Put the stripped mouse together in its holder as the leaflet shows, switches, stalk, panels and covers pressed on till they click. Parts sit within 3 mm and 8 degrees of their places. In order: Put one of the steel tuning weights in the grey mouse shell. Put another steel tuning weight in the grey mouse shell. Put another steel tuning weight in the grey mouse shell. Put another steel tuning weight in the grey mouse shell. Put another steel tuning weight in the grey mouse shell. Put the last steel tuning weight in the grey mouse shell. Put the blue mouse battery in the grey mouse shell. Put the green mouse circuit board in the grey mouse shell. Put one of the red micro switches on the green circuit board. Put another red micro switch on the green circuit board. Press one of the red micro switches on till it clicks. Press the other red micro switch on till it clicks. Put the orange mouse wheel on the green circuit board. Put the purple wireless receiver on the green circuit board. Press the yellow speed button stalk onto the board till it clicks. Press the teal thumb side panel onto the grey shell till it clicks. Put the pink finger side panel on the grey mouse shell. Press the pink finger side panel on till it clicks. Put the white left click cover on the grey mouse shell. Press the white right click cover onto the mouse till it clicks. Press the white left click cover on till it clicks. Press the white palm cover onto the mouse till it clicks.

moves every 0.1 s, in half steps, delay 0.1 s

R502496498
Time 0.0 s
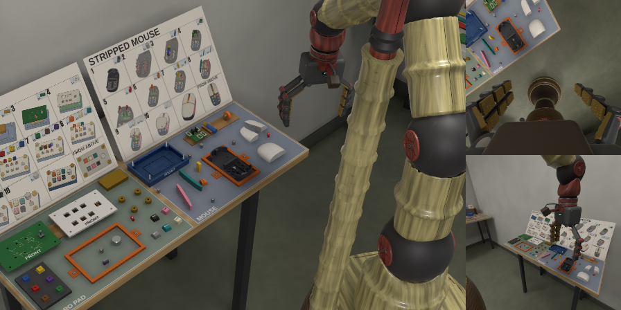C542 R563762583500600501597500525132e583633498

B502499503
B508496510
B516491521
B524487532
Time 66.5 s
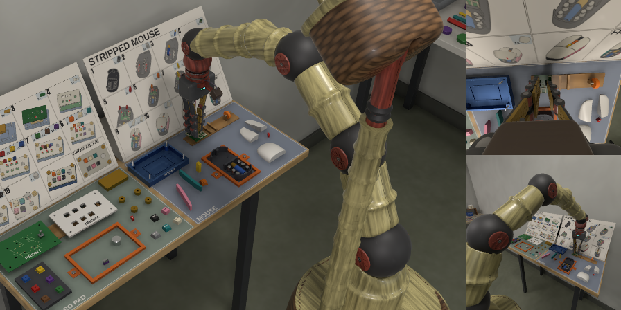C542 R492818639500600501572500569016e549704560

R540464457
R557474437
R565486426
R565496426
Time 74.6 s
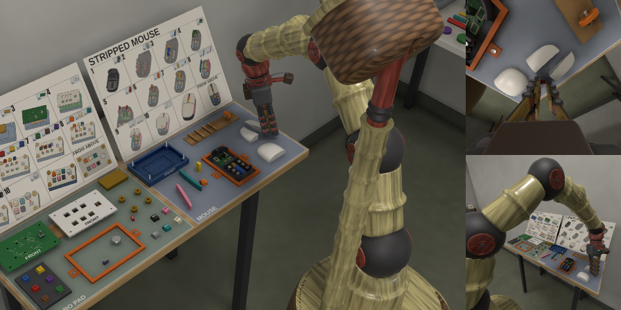C542 R545820644525597503495499600012e566697559

R456458458514474501500
R435476441520462502500
R423492430523454505500
R419496427525450509500
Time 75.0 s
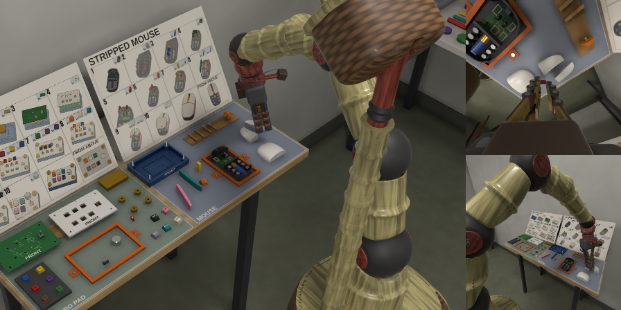C542 R535813635522596518475487596012e565689544

R421498428524450513500
R423496430523450515500
R432500436519456514500
R440504446515464514500
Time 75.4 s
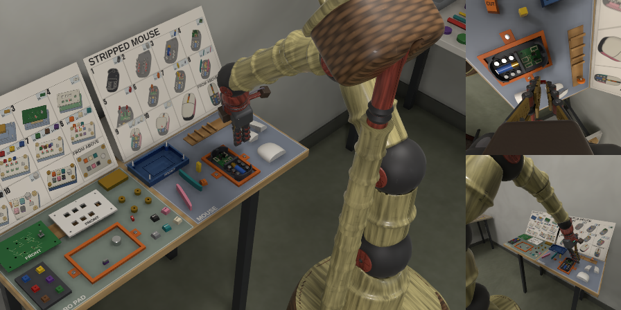C542 R519813621505592540446469578012e568684529

R457516460510474510500
R471524473505484507500e490504500
R488526487501492504500e486508509
R497520497e487508512
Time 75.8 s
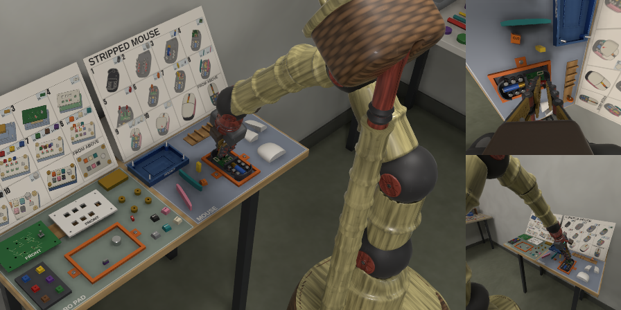C542 R510817613493589546437461567012e568685526

Re492508507
R504500501
hold
hold
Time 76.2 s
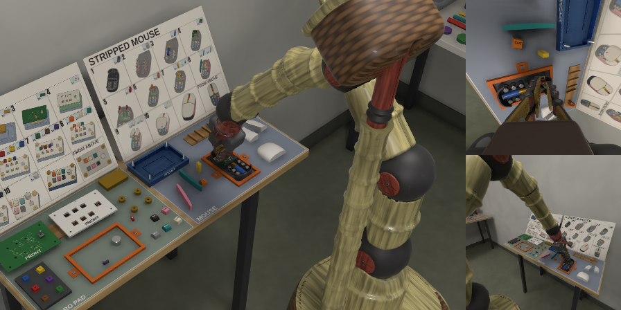C542 R510819613492589546437460566012e567685527

hold
R502498498503500503500
R502502498505500503500
R505504497507498506500
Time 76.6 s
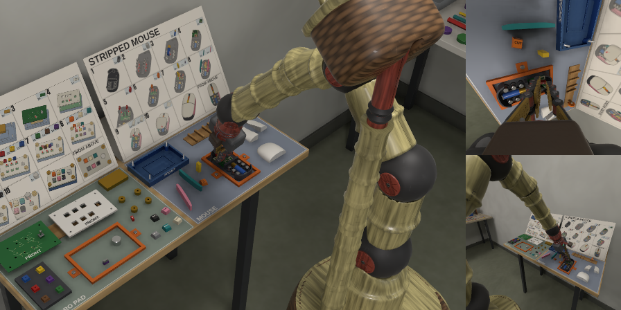C542 R510820613491588547437459566012e568686526

R503502497507498506500
R503502497
R502502500
R502502502
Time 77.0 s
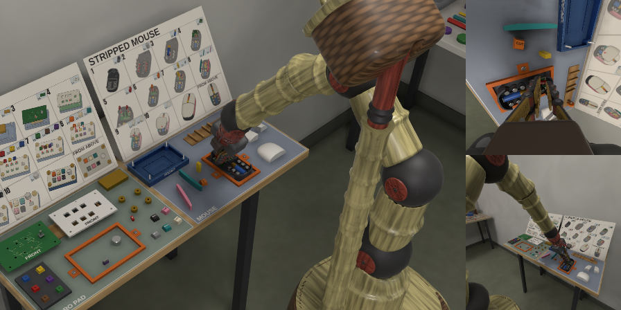C542 R510821613489586550438455564012e569687525

R502502500
hold
R502498498
hold
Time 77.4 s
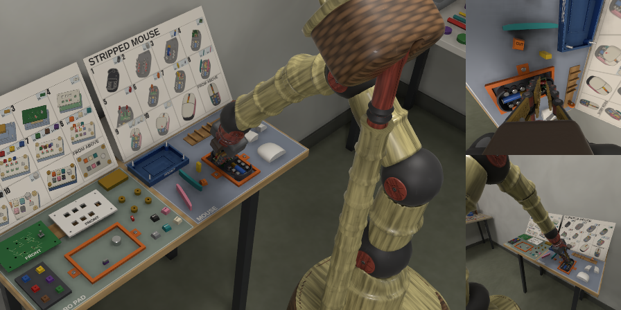C542 R510821613489586550438455564012e569688525

hold
R502496500500500500510
R502496498500500500503
hold
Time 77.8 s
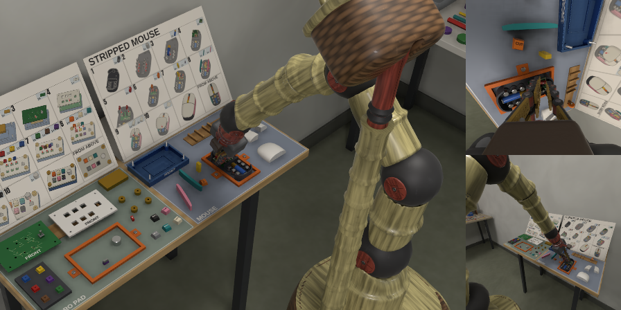C542 R510821613489586550437455564013e568688525

R504498499
hold
hold
hold
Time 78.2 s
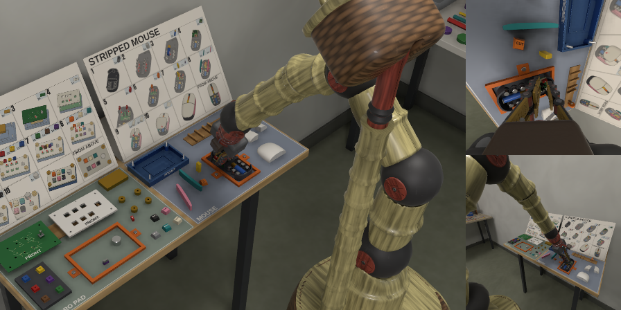C542 R510821613489586550437455564015e569688525

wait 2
R502494498
R502490498
R502486498
R502488498
R502492498
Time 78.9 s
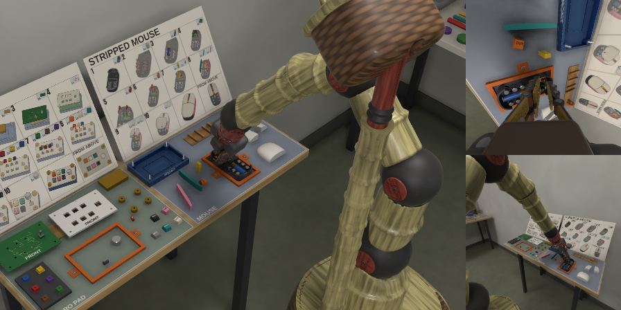C542 R510820613489586550437455564015e569687524

hold
hold
R502480500
R499464496500500500505
R482452480494502501500
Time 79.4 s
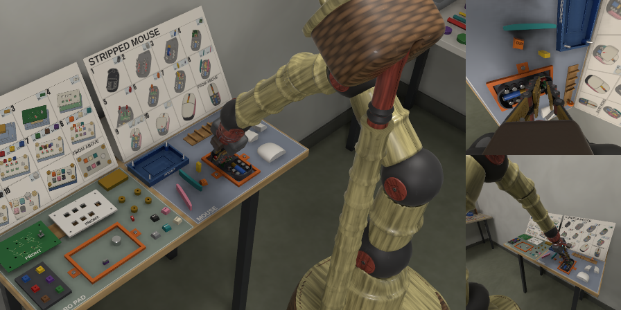C542 R510818613489586550437455564015e570685523

R464456459487504501500
R440468438479504502500
R427484423475506503500
R418494415471506504500
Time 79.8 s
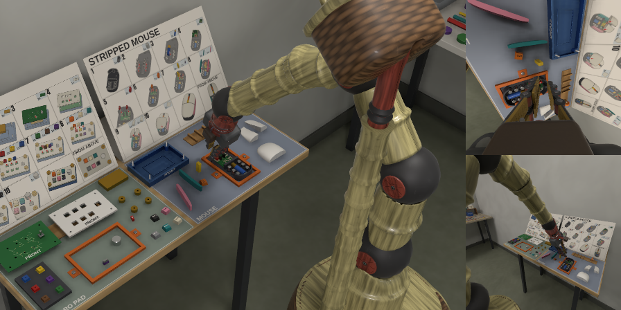C542 R501811604489590542439461569020e568681521

R418498415470508506500
R418498415468508507500
R419498413465508509500
R419498413465506509500
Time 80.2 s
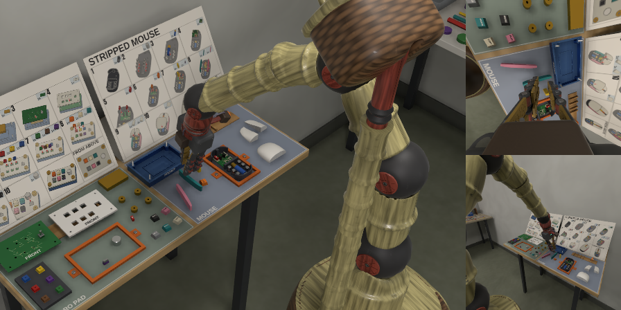C542 R484810587488596524445474579020e561682521

R418498415467506511500
R418500415469506512500
R420502415469508512500
R427512423474506509500
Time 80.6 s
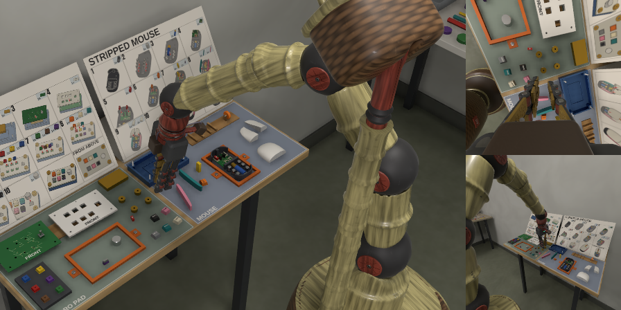C542 R468811570483598504450488586020e553685522

R437520433478504508500
R455532451484504509500
R472536467488504508500
R487532483493502505500
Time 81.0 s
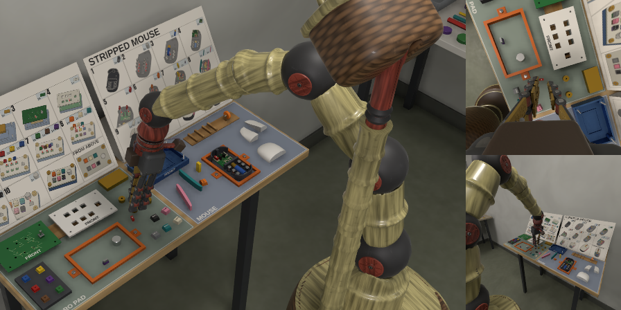C542 R456816558478597492454497589020e546688524

R497524493495500503500
R502512498
R504502501
hold
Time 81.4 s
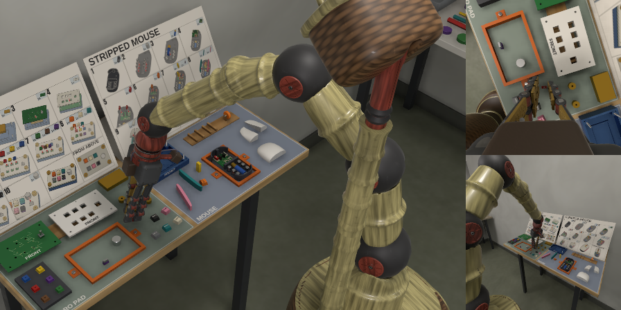C542 R455821557477597489454499589020e545690525

hold
hold
R500504498500498500500
R500510498500496500500
R500512498500496500500
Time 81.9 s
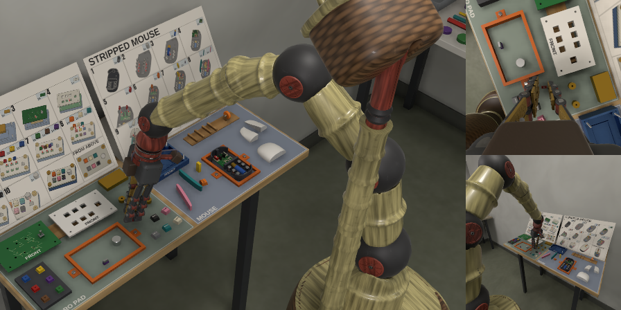C542 R455822557477597489453499588020e544691525

R502506500
hold
hold
hold
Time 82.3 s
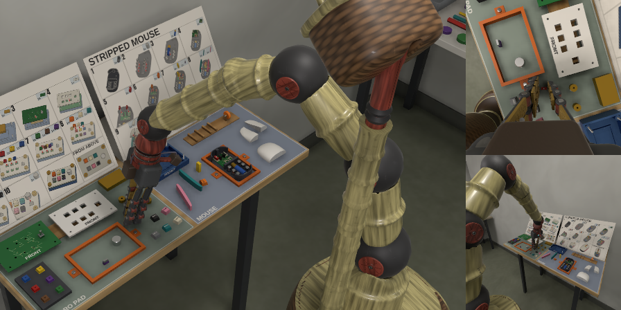C542 R454823557477597489452499588020e543691526

R502498498500500500489
hold
hold
hold
hold
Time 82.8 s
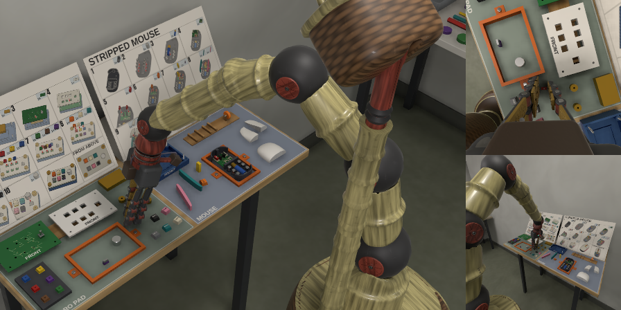C542 R454824557477597489452499588019e543691526

hold
hold
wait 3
R502480500
R503464503
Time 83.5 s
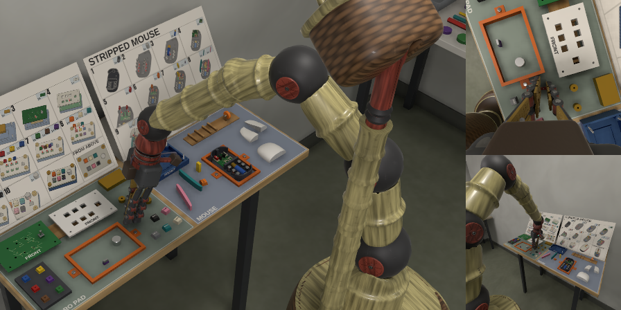C542 R454823557477597488452499588012e543691525

R517446516503498503500
R534442530505496503500
R554450553509494506500
R569466570509492506500
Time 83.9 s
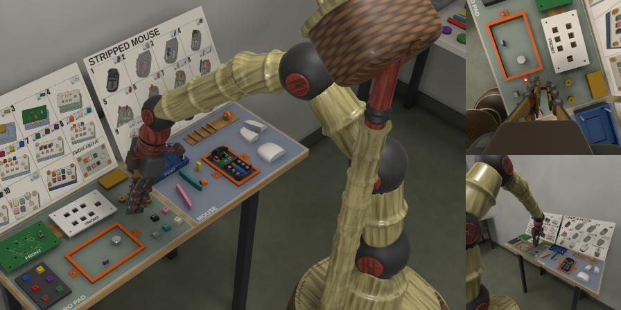C542 R458814561475596491451496587012e552686524

R579484578511490506500
R581492581513490507500
R581498579515490507500
R581498581515490507500
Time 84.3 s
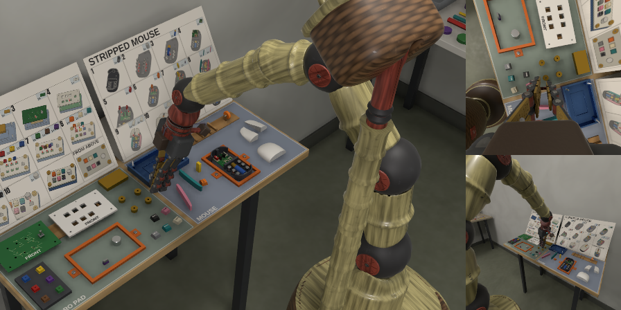C542 R474811577470595496445486583012e562684526

R581496581517490508500
R581496581514490509500
R581496579514488509500
R581498581514488509500
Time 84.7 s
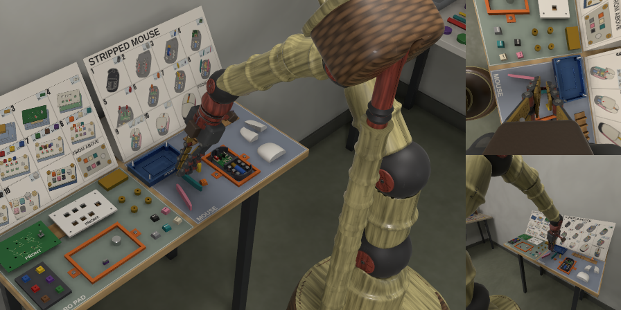C542 R490811593464593503441475577012e570683528

R581498581514490509500
R579498578512492509500
R572502573510494508500
R564510563509494506500
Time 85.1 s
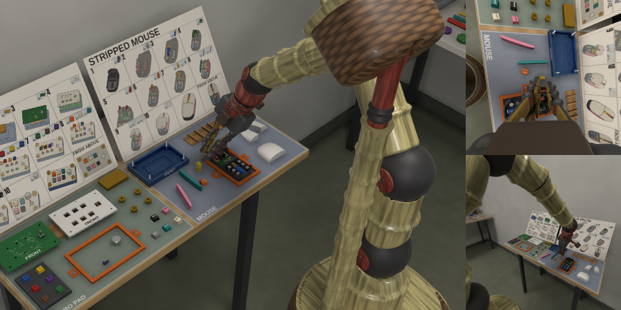C542 R506811609458590508437465569012e576685532

R547522547507496504500
R533530530505498503500
R515530514
R505522503502500500500
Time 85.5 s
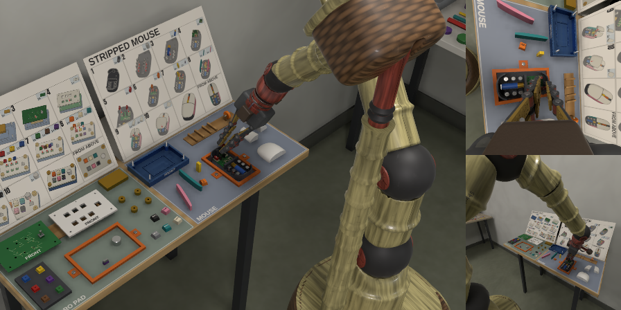C542 R515816618455589510437460566012e578688538

R500510498
hold
hold
hold
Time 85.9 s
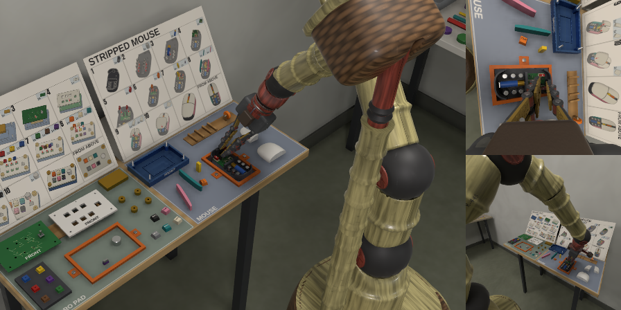C542 R515819618455589511437460566012e577689538

R502500498
R502504498
R502506498
R502506500
R502504500
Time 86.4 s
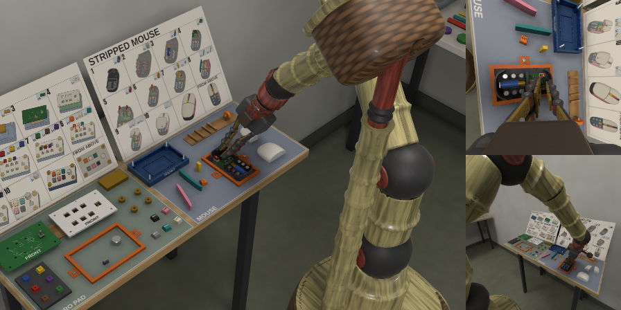C542 R515820618455589511437460566012e577689539

R502502500
R502502498
hold
R500500498
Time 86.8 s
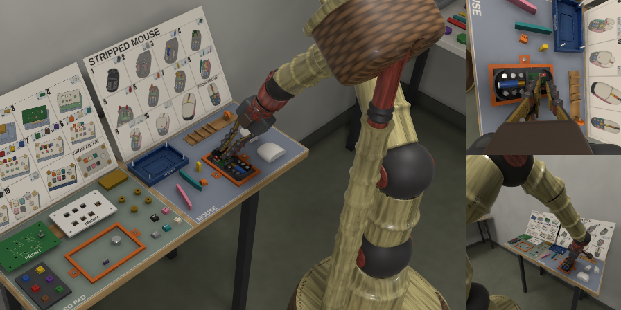C542 R515821618455589511437460566012e577690539

hold
hold
hold
R502496498
hold
hold
hold
R502498500
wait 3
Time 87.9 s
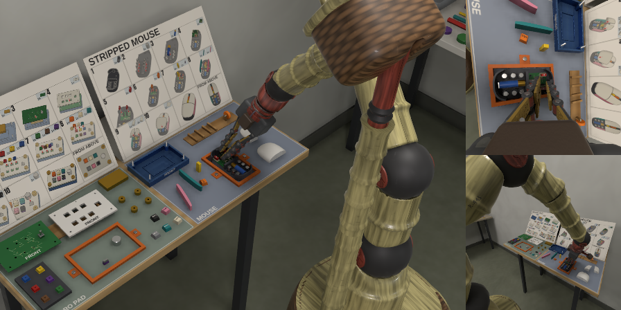C542 R515821618455589511437460566012e577690540

R502496498502500502510
R502496498500500502503
R502496498500500500500
hold
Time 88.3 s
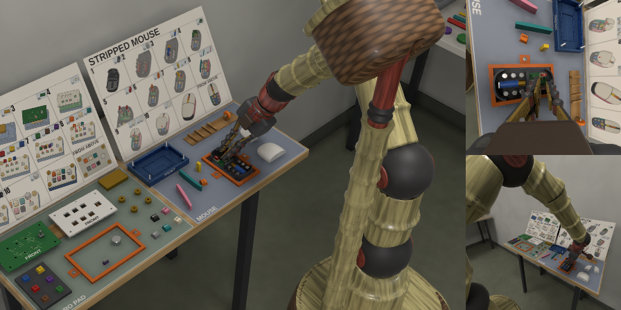C542 R515821618454588511437459566012e577690539

R500498498
hold
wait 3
R502494498
R502492500
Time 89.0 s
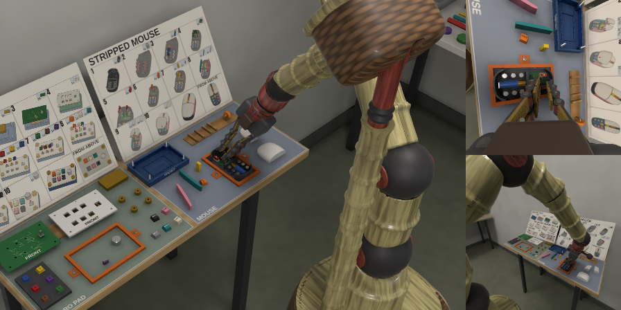C542 R515821618455588511437459566015e577690539

R502488500
R502488498
R502490498
hold
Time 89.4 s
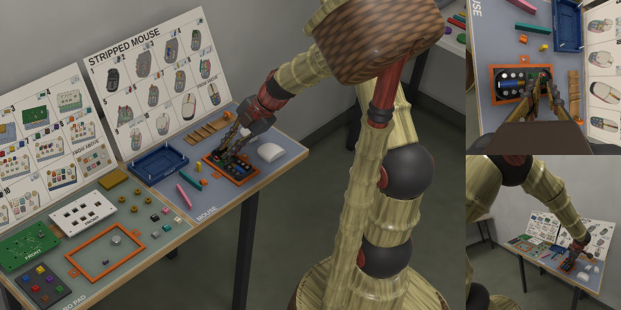C542 R515820618455588511437459566015e577689539

hold
hold
R500484498498504500500
R502472498498510498500
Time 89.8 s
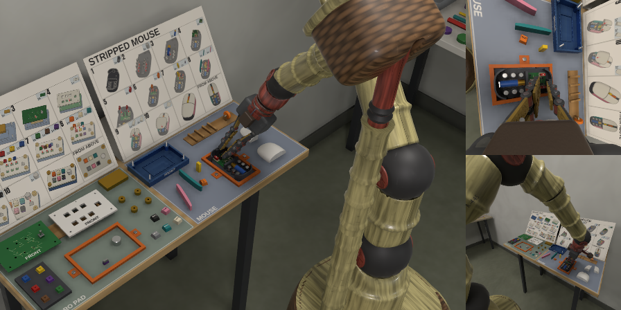C542 R515819618455589511437460567015e577689538

R502468500498528491500
R504478501495546487500
R503482503493556484500
R505486503491558484500
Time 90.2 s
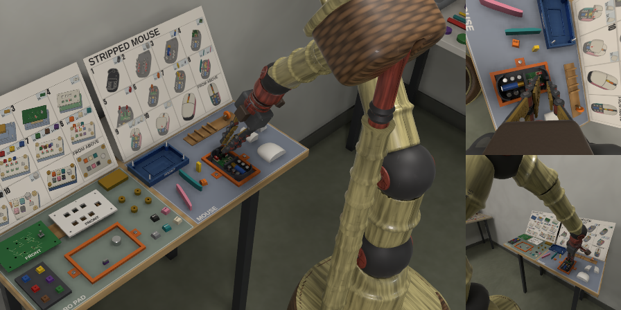C542 R515814619465592519455466583015e576684534

R505488503489560485500
R509492506487564485500
R510494508485570484500
R509500508483572486500
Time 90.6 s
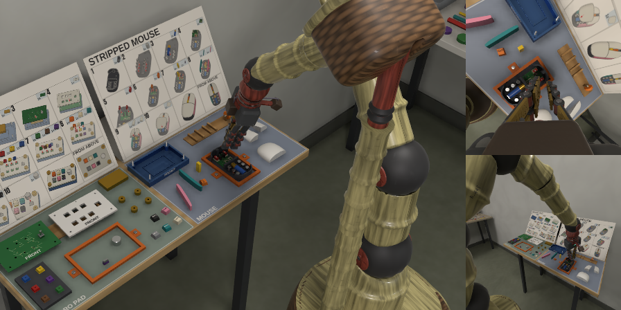C542 R516813620484596521492477597015e572683534

R507506506482574490500
R505510503481574492500
R506510501478576495500
R504512499478576497500
